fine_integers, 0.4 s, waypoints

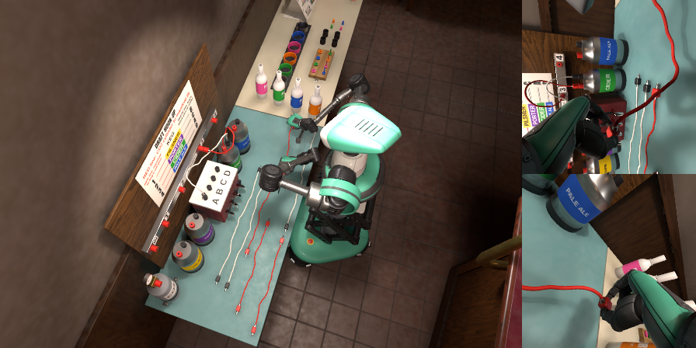R 362 -324 120, 5 -37 -93, 96 -22 14, 5, tips 14 33 124, 16 61 125, 6 44 67, -10 40 59, -21 40 54. L 328 25 184, 28 65 -71, -92 39 0, 6, tips 15 -30 124, 16 -58 125, 6 -44 67, -10 -40 59, -21 -40 54. Base. Camera 100 830 1857, 18 -41 -89, -95 -32 -4
36150,-32412,11981,22114,17115,-2767,460,1431,3253,12375,1551,6054,12513,629,4373,6702,-967,4037,5934,-2114,3959,5379,32750,2510,18406,-13443,20241,5507,629,1501,-2981,12375,1616,-5791,12502,604,-4430,6657,-960,-4019,5889,-2126,-4044,5355,0,0,0

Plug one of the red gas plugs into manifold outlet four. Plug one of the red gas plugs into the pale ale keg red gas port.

41115,-29783,17030,24356,16408,388,0,1991,6725,10679,2214,2644,10615,631,4424,6379,-1017,4172,5665,-2123,4088,5180,35914,-959,28079,-10624,21542,4435,0,1991,-6442,10728,2289,-2390,10584,607,-4485,6292,-1010,-4169,5657,-2109,-4106,5181,-9,-6,1
